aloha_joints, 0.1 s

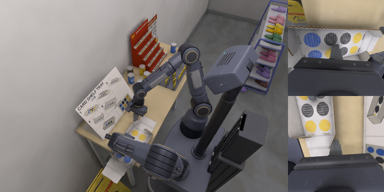R joints -26 28 10 107 -13 48 -44, 379 28 863, 2 26 -96, 100 -5 0, 0. L joints -3 6 -7 125 1 50 -8, 326 185 841, -2 -34 -94, -6 -94 35, 0. Torso joints 383. Base. Camera 36 517 1851, 31 -54 -79, -88 -48 -2
[-0.047, 0.107, -0.114, 2.184, 0.017, 0.872, -0.137, 0.00, -0.445, 0.494, 0.183, 1.870, -0.224, 0.832, -0.760, 0.00, 0.383, 0.000, 0.000, 0.000]

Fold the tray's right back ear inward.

[-0.044, 0.116, -0.115, 2.189, 0.018, 0.858, -0.142, 0.00, -0.523, 0.508, 0.189, 1.895, -0.231, 0.804, -0.667, 0.00, 0.382, 0.000, 0.000, 0.000]
